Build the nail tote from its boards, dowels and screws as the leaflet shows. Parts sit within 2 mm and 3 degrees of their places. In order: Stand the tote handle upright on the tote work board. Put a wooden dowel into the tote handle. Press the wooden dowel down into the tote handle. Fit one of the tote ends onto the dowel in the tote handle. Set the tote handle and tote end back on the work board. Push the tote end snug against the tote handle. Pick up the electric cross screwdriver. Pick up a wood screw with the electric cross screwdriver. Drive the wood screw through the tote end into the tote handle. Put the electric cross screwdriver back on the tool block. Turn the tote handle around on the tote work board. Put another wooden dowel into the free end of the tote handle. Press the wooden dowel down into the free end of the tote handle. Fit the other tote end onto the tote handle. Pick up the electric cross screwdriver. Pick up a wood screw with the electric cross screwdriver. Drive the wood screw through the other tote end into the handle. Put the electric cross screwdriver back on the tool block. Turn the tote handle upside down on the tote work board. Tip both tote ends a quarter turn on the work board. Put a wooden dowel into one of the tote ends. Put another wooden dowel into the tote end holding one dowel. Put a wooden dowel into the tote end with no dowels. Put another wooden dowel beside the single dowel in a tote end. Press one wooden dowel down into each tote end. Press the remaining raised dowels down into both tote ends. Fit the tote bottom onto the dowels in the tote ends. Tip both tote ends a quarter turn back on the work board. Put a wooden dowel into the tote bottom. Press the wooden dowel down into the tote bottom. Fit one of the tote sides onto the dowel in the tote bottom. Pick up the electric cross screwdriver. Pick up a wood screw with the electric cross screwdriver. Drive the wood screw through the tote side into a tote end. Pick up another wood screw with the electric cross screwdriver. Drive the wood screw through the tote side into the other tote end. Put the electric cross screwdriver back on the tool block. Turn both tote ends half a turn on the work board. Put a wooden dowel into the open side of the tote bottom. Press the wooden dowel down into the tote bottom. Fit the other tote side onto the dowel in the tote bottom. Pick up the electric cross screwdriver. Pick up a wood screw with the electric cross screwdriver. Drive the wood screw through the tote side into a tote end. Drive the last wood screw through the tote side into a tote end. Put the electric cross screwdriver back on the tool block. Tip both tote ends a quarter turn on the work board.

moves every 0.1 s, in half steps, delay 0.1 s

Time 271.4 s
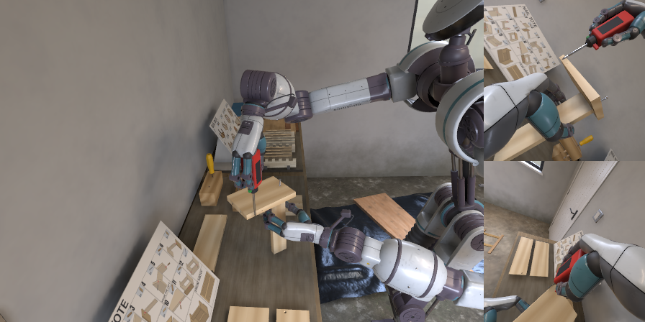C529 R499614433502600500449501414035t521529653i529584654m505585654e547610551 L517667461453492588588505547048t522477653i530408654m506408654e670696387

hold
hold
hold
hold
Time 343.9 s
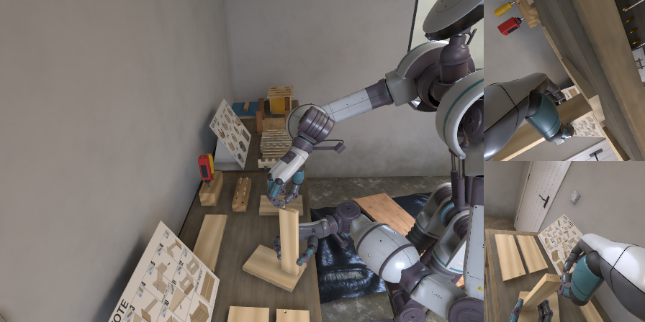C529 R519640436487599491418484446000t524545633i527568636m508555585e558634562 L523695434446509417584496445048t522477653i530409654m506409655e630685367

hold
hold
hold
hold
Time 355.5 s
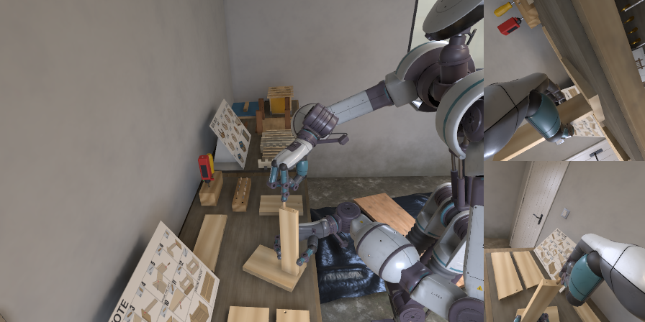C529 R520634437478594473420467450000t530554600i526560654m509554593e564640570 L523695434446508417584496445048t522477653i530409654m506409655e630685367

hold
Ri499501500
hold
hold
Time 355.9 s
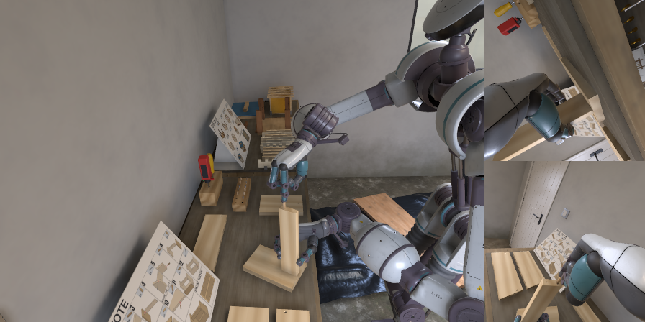C529 R520634437478594473420467450000t530554600i526560654m509554593e564640571 L523695434446508417584496445048t522477653i530409654m506409655e630685367

R498504499
hold
hold
R500504500
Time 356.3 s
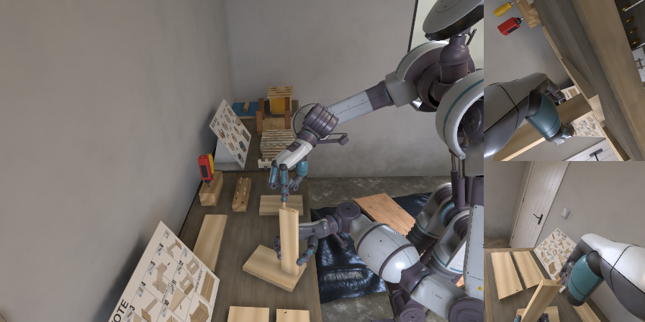C529 R520634437478594473420467450000t530554600i526560654m509554593e564640570 L523695434446508417584496445048t522477653i530409654m506409655e630685367

hold
hold
hold
R500500500
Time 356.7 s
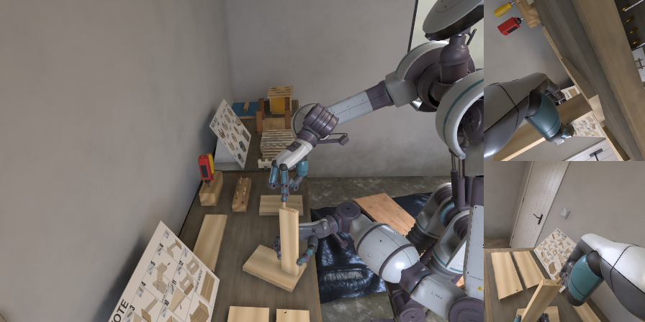C529 R520634437478594473420467450000t530554600i526560654m509554593e564641570 L523695434446508417584496445048t522477653i530409654m506409655e630685367

R501498498
hold
R501500496
Ri500502500
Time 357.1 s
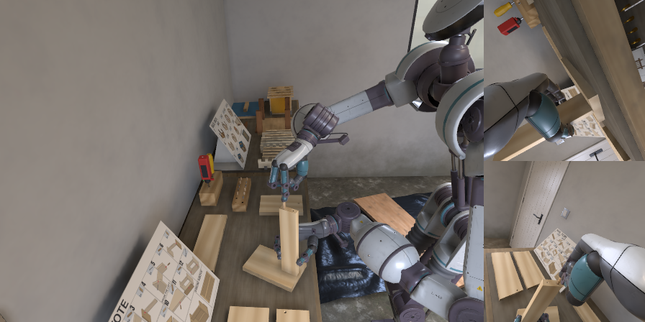C529 R520634437478594473420467450000t530554600i526560654m509554593e564640570 L523695434446509417584496445048t522477653i530409654m506409655e630685367

hold
hold
hold
Ri499502500
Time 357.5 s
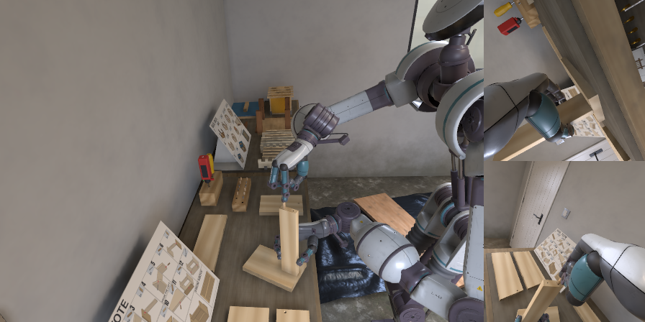C529 R520634437478594473420467450000t530554600i526560654m509554593e564640570 L523695434446509417584496445048t522477653i530409654m506409655e630685367

hold
R500502500
R500506500
R500508500
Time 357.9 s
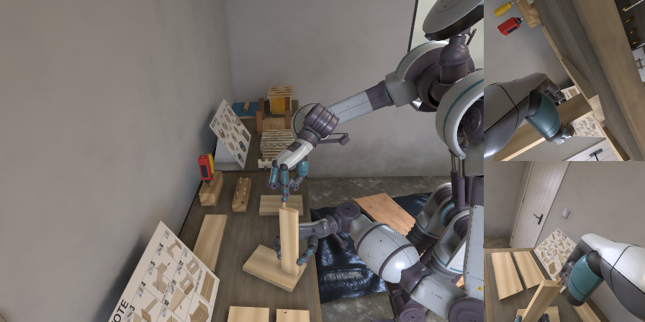C529 R520634437478594473420467450000t530554600i526560654m509554593e564640570 L523695434446509417584496445048t522477653i530409654m506409655e630685367

R500508500
Ri499503500
hold
hold
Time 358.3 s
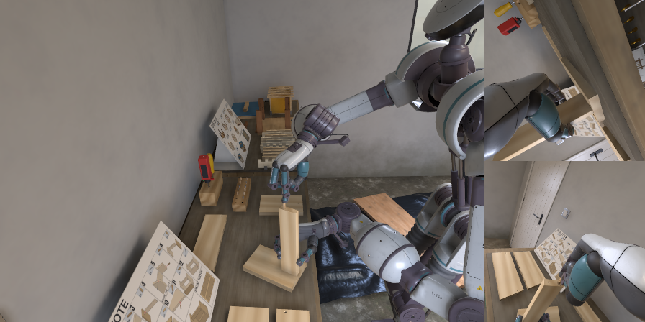C529 R521634437478594473420467450000t530554600i526560654m509554593e564641570 L523695434446508417584496445048t522477653i530409654m506409655e630685367

hold
hold
Ri499503500
Ri499504501
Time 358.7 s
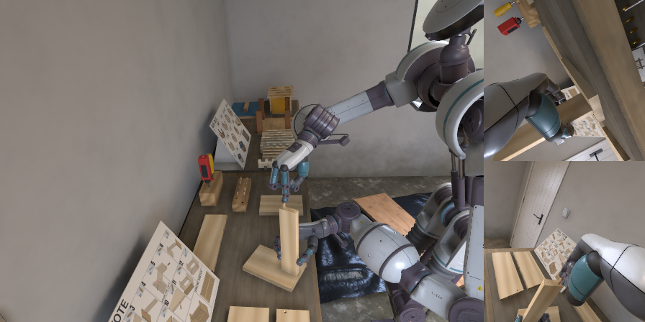C529 R521634437478594473420467450000t530554600i526560654m509554593e564641570 L523695434446508417584496445048t522477653i530409654m506409655e630685367

hold
Ri499504501
hold
hold
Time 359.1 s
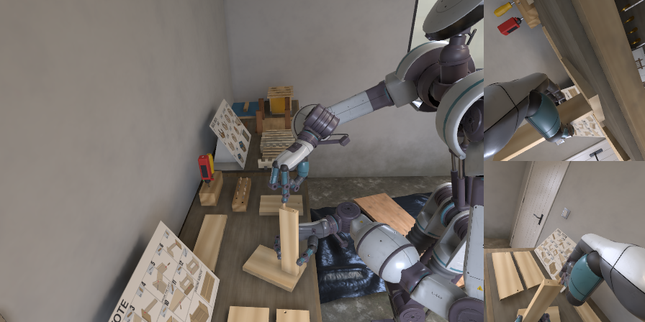C529 R521634437478594473420467450000t530554600i526561654m509554593e564641570 L523695434446508417584496445048t522477653i530409654m506409655e630685367

R497500500i499504501
R496498502
hold
R496498502
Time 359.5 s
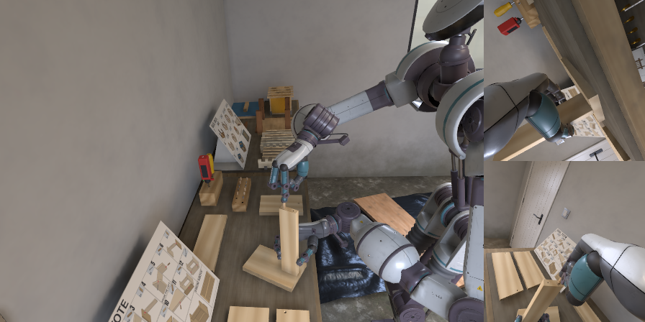C529 R520634437478594473420467450000t530554600i526561654m509554593e564641570 L523695434446509417584496445048t522477653i530409654m506409655e630685367

hold
Ri499504500
Ri500501500
Ri500499500
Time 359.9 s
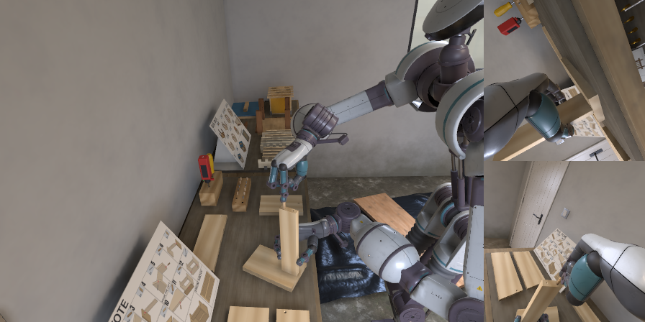C529 R520634437478594473420467450000t530554600i526561654m509554593e564640570 L523695434446509417584496445048t522477653i530409654m506409655e630685367

hold
R500502500i500499500
R500506500
R500510500
R502510501
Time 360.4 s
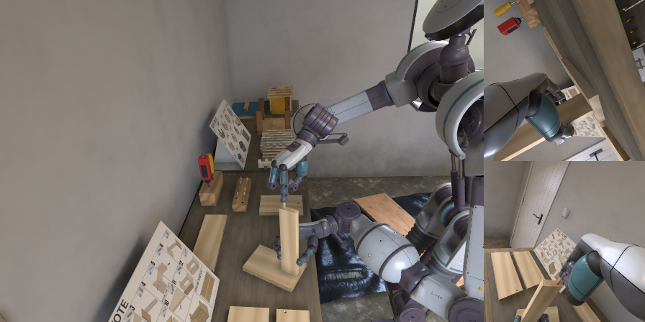C529 R520634437478594473420467450000t530555600i526561654m509554593e564641570 L523695434446509417584496445048t522477653i530409654m506409655e630685367

R500510500i500499500
Ri500498499
hold
Ri500497499
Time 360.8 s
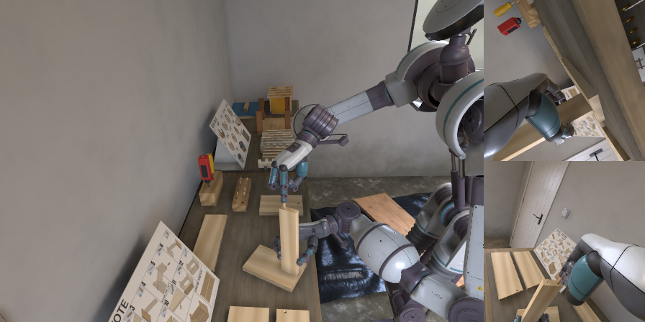C529 R520635437478594473420466450000t530555600i526561654m509554593e564641570 L523695434446508417584496445048t522477653i530409654m506409655e630685367

Ri500500501
hold
Ri500497499
R500508500
R500512500i501496499
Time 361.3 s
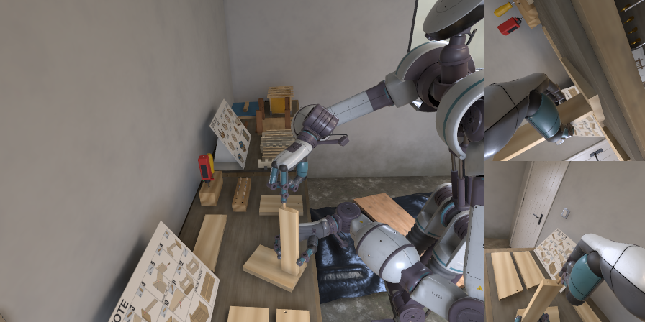C529 R520635437478594473420467450000t530555600i526561654m509554593e564641570 L523695434446508417584496445048t522477653i530409654m506409655e630685367

R500518500
R500520500
R500518500
R498518499
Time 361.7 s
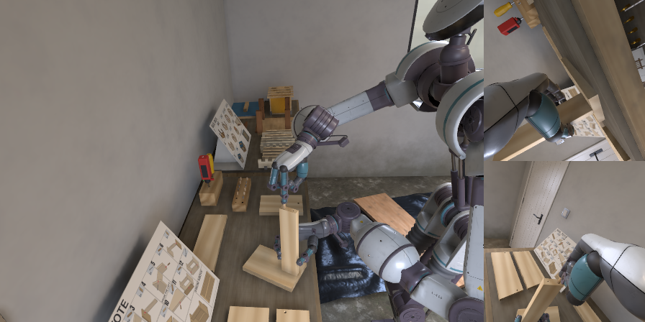C529 R520636437477594473420466450000t530555600i526560654m509554593e565642570 L523695434446508417584496445048t522477653i530409654m506409655e630685367

R498520499i500496499
R498522499
hold
R499522502i500496499
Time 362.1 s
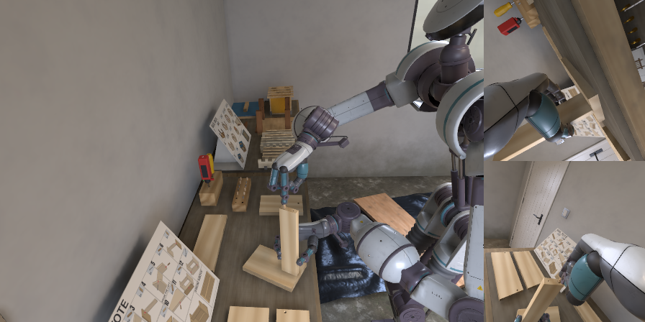C529 R520636437477593473421466450000t530555600i526560654m509554593e565642570 L524695434446508417584496445048t522477653i530408654m506408655e630685367

hold
R497522500
hold
Ri501495498
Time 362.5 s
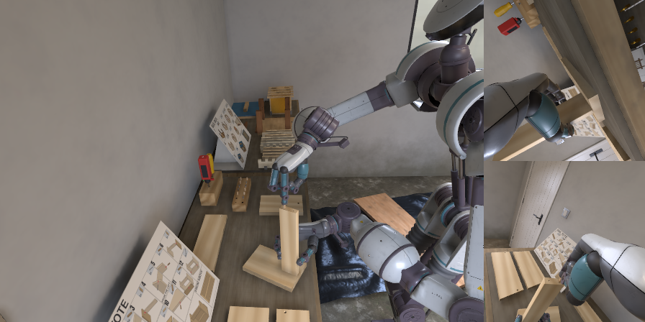C529 R520636437477593473421466450000t530555600i526560654m509554593e565643571 L524695434446508417584496445048t522477653i530408654m506408655e630685367

hold
Ri501494498
Ri500497499
Ri500496499
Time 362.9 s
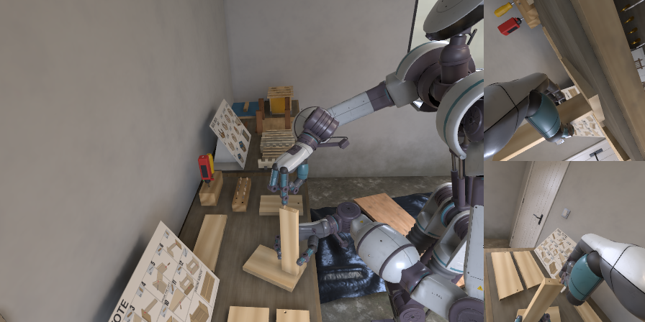C529 R520636437477593473421466450000t530555600i526560653m509554593e565643570 L524695434446508417584496445048t522477653i530408654m506408655e630685367

hold
R497522503i501495498
R496528505
R495528506
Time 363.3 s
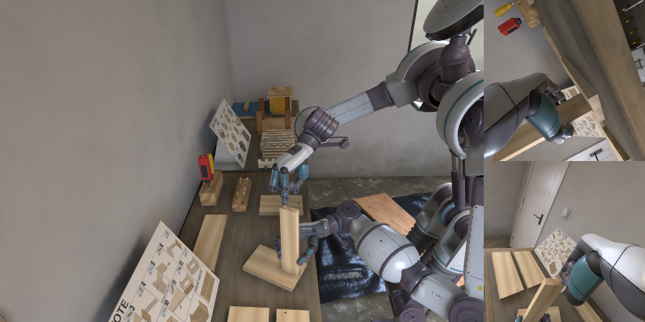C529 R521637437478594473421466450000t530555600i526559653m509554593e565643570 L524695434446508417584496445048t522477653i530408654m506408655e630685367

R495518506i500498499
R496518505
R497522503i500499500
R496526502i500499500
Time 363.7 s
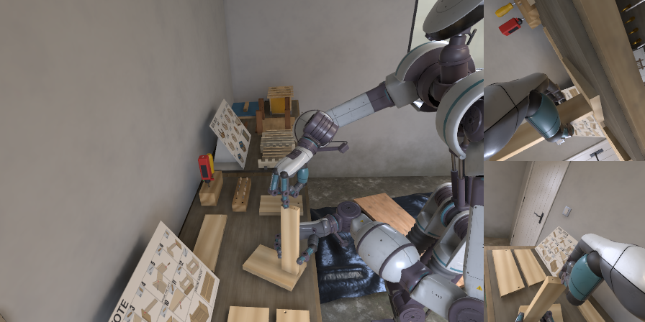C529 R520640437478594473421466449000t530555600i526557652m509554593e567645571 L524694435445508417583497445048t521477653i530408654m506408655e630685367

R495532503
R493534505
hold
hold
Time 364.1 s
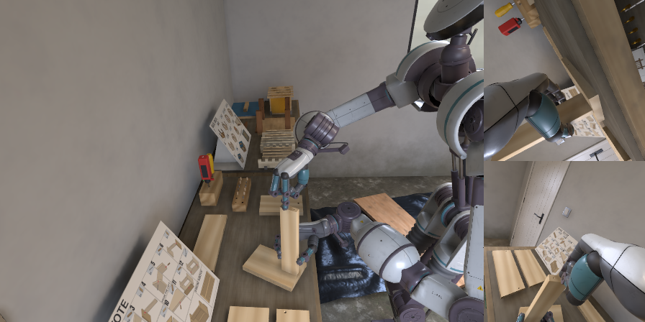C529 R521641436477593472421465450000t530555600i526560654m509554593e567645571 L524695434445508417583496445048t522476653i530408654m506408655e630685367

R494536508
R492540509
R491546511
R490548510i501494498
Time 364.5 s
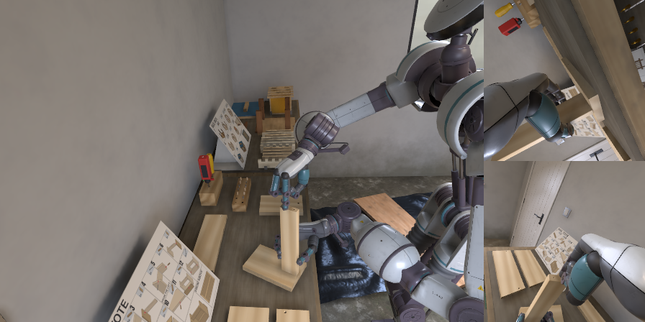C529 R521641437477593472421465450000t530555600i526561654m509554593e567646571 L524695434445508417583496445048t522476653i530408654m506408655e630685367

R491550508
Ri501493497
R490550510
R490550510i501491496
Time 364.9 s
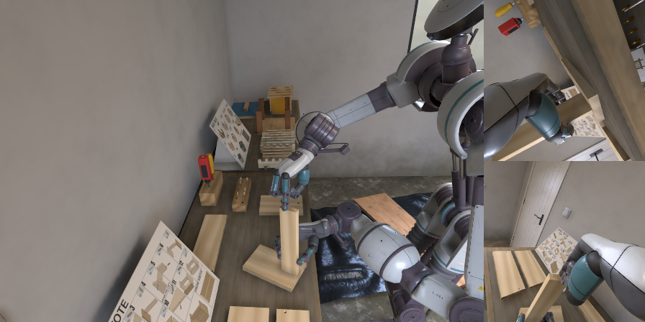C529 R521641436476593471421464450000t530555600i526563655m509554593e568646571 L524695434445508417583496445048t522476653i530407654m506407655e630685367

Ri500491497
R490550512i501490497
R488550511i501489496
Ri501490496
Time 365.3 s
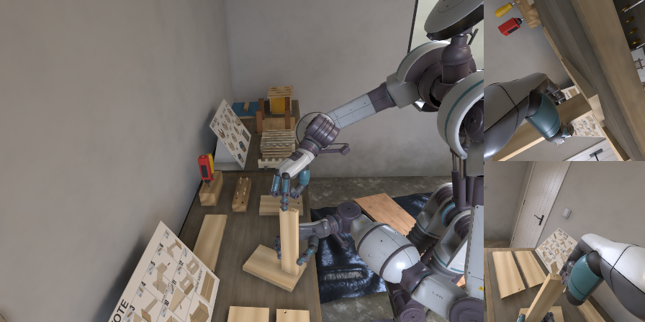C529 R521641436476593471422464450000t530555600i525564655m509554593e568647572 L524695434445508417583496445048t522476653i530407654m506407655e629685367

Ri502489495
Ri502487495
Ri502486495
Ri503485494
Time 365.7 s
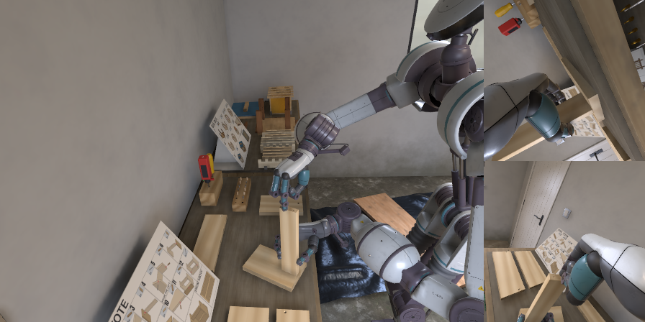C529 R521641436476593471422464450000t530555600i525563654m509554593e568647572 L524695434445508417583496445048t522476653i530407654m506407655e629685367

R491546511i503484494
R491542508i502489496
R492532504i501489495
R493522502i502485493
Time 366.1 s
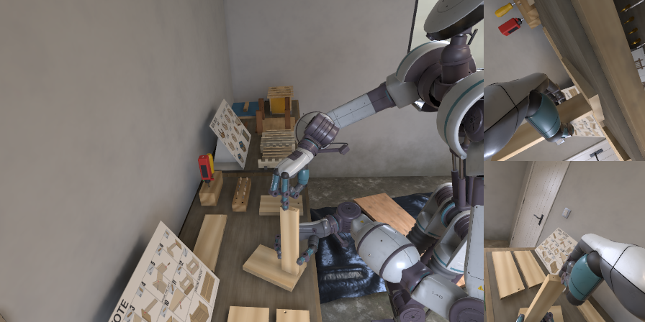C529 R521641437476593471421464450000t530555600i527560654m509554593e568647572 L524695434445508417583496445048t522476653i530407654m506407655e630685367

R494508501i502486494
R496490499i501489495
R498472499i499489495
R498458499i501490495
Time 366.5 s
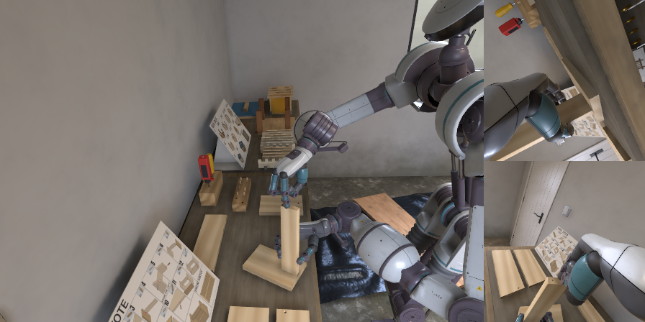C529 R520640437478594473420467450000t530555600i528552651m509554593e566646570 L524694435445508417583497445048t521476653i530408654m506408654e630686367

R500460500
R500474500i498504502e488476498
Ri498507503
R499498502i499507503
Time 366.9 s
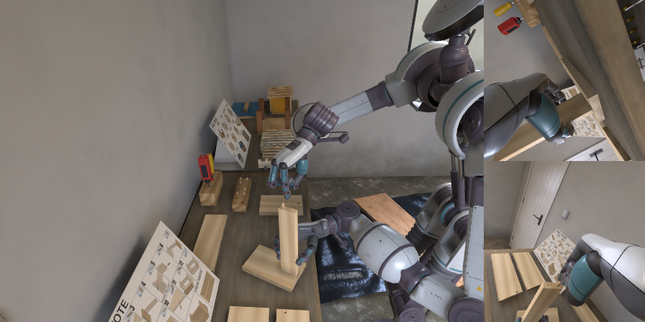C529 R520632436477594474420467450000t530554600i527551650m509554593e563641568 L523694434446508417584496445048t522476653i530408654m506408655e629685367

hold
hold
Ri500501501
hold
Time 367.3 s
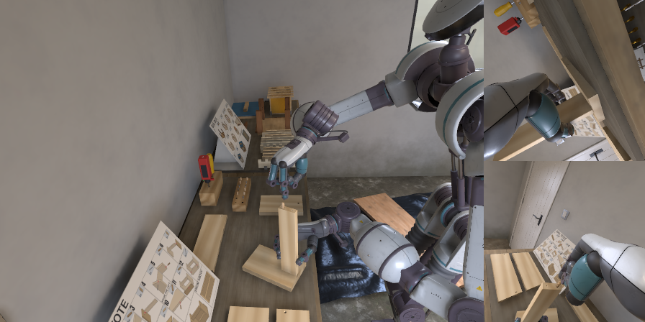C529 R520631436478594474420467450000t530555600i527556652m509554593e563640569 L523694434446508417584496445048t522476653i530408654m506408655e629685367

hold
R503506500i499501500
hold
R502506501
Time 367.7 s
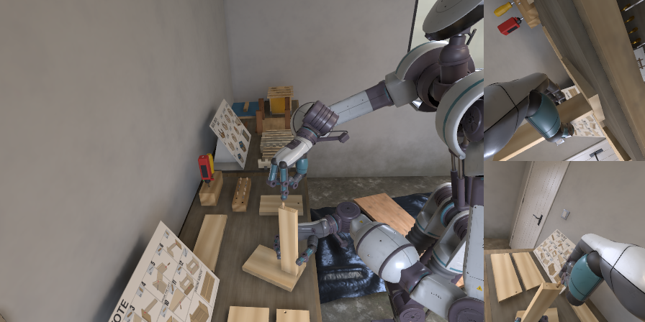C529 R520632436478594474420467450000t530554600i526559654m509554593e563640569 L523695434446508417584496445048t522476653i530408654m506408655e629685367

R500504500i500501500
hold
hold
hold
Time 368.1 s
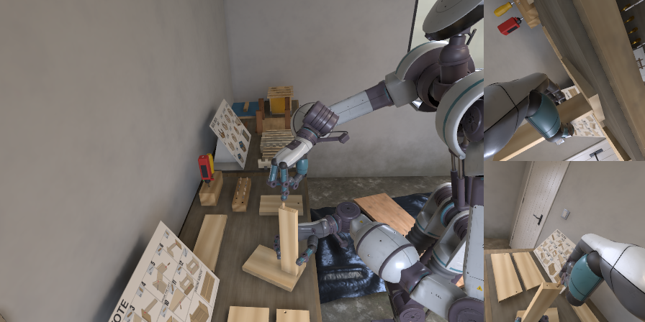C529 R520632436478594473420467450000t530554600i526560654m509554593e563640569 L523695434446508417584496445048t522476653i530408654m506408655e629685367

hold
hold
hold
Ri500502501
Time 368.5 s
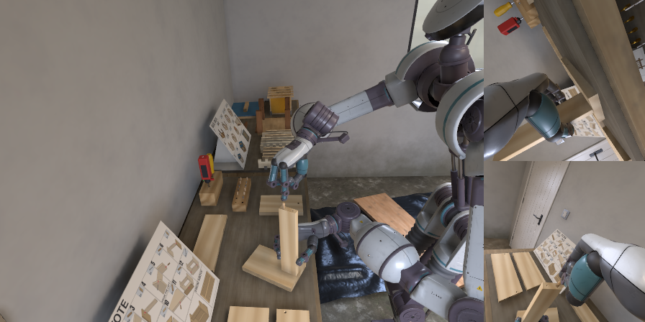C529 R520632436478594473420467450000t530554600i526560654m509554593e563640569 L523695434446509417584496445048t522476653i530408654m506408655e629685367

Rt509508505i498525505m499500510
Rt526528510i498564501m498517542
Rt538545507i502596482m497573561
Rt536554495i512596460m498626528
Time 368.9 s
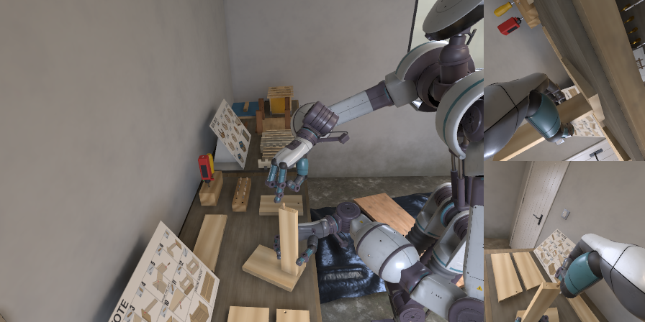C529 R520632436478594474420467450000t545569609i524597659m507559620e563640569 L523695434446509417584496445048t522476653i530408654m506408655e630685367

Rt520552478i511559466m500613496
Rt506533480i510523480m501563475
Rt496515488i504504495m501516488
Rt495503499i503503496m500509490
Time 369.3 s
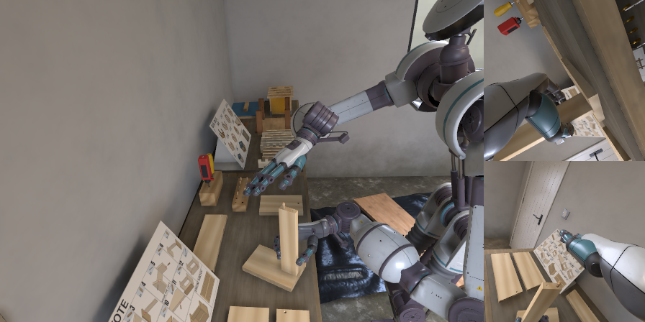C529 R520632436478594473420467450031t576626591i536674623m506682634e563640569 L523695434446509417584496445048t522476653i530408654m506408655e630685367

Rm500507493
hold
Ri500501499
hold
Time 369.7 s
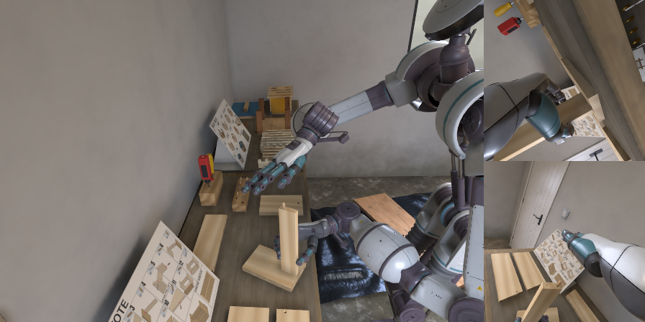C529 R520632436478594473420467450035t573628592i538677620m506690626e563640569 L523695434446509417584496445048t522476653i530408654m506408655e630685367

R498508499
R497516495500502503500
R492534488501502508500
R486550479500504513500
